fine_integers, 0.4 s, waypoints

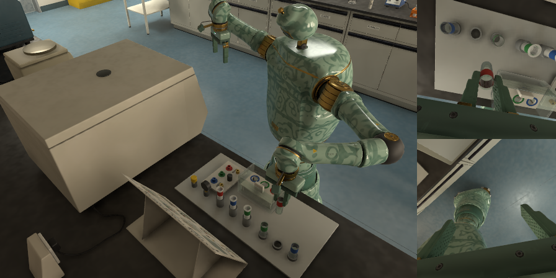R 328 -248 361, 0 0 -100, 0 -100 0, 110. L 416 466 172, 1 0 -100, 42 -91 0, 23. Base. Camera 850 1004 990, -26 -72 -64, -93 36 -3
32848,-24804,36102,31413,1,-27,11000,41552,46636,17224,-30651,-6788,-101,2304,0,0,0

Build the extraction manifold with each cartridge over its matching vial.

32856,-24833,36099,31417,3,-9,11000,37574,38927,20610,-30621,-6647,69,1906,-4,3,1
